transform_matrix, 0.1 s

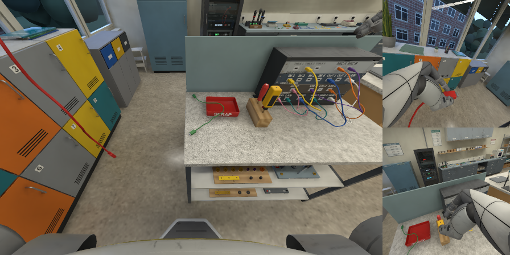R 517 -421 1341, 37 53 -77, 82 -58 0, 12, tips 15 31 134, 17 71 135, 7 47 80, -11 43 71. L 445 306 1421, 78 -13 -61, -16 -99 0, 7, tips 15 -32 135, 17 -63 136, 7 -48 67, -11 -46 60. Base. Head 0 48. Camera 132 1 1411, 67 0 -74, 0 -100 0
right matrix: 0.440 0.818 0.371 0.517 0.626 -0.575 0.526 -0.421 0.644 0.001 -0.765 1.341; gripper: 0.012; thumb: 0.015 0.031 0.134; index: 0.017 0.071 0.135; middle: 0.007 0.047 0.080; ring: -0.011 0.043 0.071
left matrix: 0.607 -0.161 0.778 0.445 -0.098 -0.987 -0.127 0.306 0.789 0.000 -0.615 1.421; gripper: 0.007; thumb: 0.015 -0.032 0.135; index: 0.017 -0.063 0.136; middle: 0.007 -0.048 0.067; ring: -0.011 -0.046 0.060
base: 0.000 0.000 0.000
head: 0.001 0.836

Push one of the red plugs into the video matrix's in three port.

right matrix: 0.439 0.818 0.371 0.518 0.626 -0.575 0.527 -0.422 0.645 0.000 -0.764 1.340; index: 0.016 0.070 0.135; middle: 0.006 0.047 0.080; ring: -0.011 0.043 0.070
left matrix: 0.608 -0.160 0.778 0.446 -0.098 -0.987 -0.126 0.305 0.788 0.001 -0.616 1.421; gripper: 0.000; thumb: 0.022 -0.048 0.131; index: 0.020 -0.046 0.130; ring: -0.011 -0.047 0.060
base: 0.001 -0.032 0.001
head: 0.001 0.833
